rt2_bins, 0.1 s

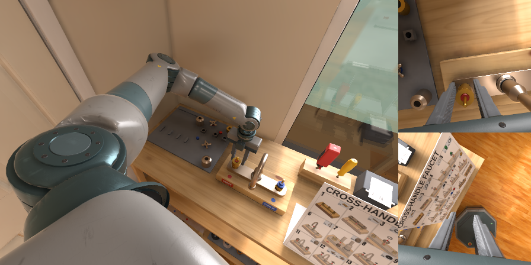R 463 -276 407, 1 0 -100, -82 -58 0, 40. L 559 284 101, 0 0 -100, 26 -97 0, 40. Base. Head 47 48. Camera 108 58 815, 45 49 -75, 73 -68 0

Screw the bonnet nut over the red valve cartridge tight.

0 128 128 128 128 128 128 176 115 124 128 128 128 128 175 128 128 128 128 128
